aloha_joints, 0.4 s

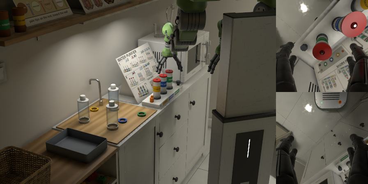R joints -13 -48 84 81 107 163 30, 366 -131 1031, 0 0 -100, 0 100 0, 126, tips 18 -74 147, 18 74 147, -18 74 147, -18 -74 147. L joints -11 49 2 44 141 118 62, 659 81 954, 0 0 -100, -1 100 0, 126, tips 19 74 147, 18 -74 146, -18 -74 146, -18 74 147. Torso joints 813. Base. Camera -1525 891 1749, 89 -25 -38, -27 -96 -1
[-0.197, 0.857, 0.039, 0.773, 2.454, 2.053, 1.086, 1.00, 0.019, 0.074, 0.147, 0.018, -0.074, 0.146, -0.018, -0.074, 0.146, -0.018, 0.074, 0.147, -0.232, -0.831, 1.469, 1.419, 1.859, 2.847, 0.521, 1.00, 0.018, -0.074, 0.147, 0.018, 0.074, 0.147, -0.018, 0.074, 0.147, -0.018, -0.074, 0.147, 0.813, 0.000, 0.000, 0.000]

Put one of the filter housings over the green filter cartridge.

[-0.163, 0.757, 0.154, 0.888, 2.332, 2.257, 1.036, 0.82, 0.019, 0.059, 0.147, 0.018, -0.059, 0.147, -0.018, -0.058, 0.147, -0.018, 0.058, 0.147, -0.234, -0.832, 1.470, 1.420, 1.858, 2.847, 0.521, 1.00, 0.018, -0.074, 0.147, 0.018, 0.074, 0.147, -0.018, 0.074, 0.147, -0.018, -0.074, 0.147, 0.813, 0.000, 0.000, 0.000]
